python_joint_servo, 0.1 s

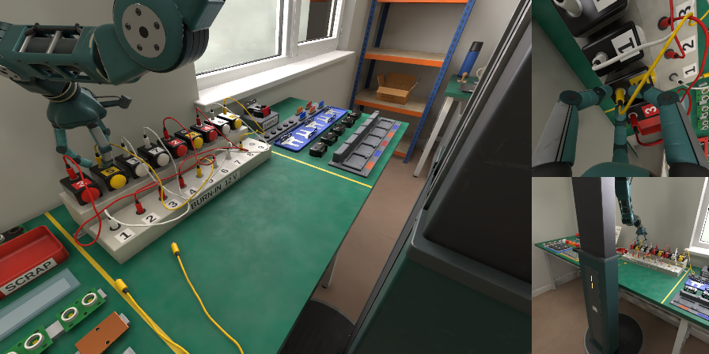R joints -25 32 57 -39 -82 -98, 550 144 145, 0 0 -100, -59 81 0, 28, tips 0 -23 152, 20 11 152, -19 11 152. Torso joints 830. Base. Camera -44 304 442, 48 -66 -58, -80 -59 2
arm.servo_j([-0.438, 0.566, 0.990, -0.688, -1.436, -1.715])
arm.gripper.move(0.028)
arm.move_thumb(0.000, -0.023, 0.152)
arm.move_index(0.020, 0.011, 0.152)
arm.move_middle(-0.019, 0.011, 0.152)
torso.move(0.830)
base.move(0.000, 0.000, 0.000)

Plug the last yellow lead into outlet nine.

arm.servo_j([-0.446, 0.540, 1.206, -0.684, -1.599, -1.808])
arm.gripper.move(0.023)
arm.move_thumb(0.000, -0.019, 0.152)
arm.move_index(0.017, 0.009, 0.152)
arm.move_middle(-0.017, 0.009, 0.152)
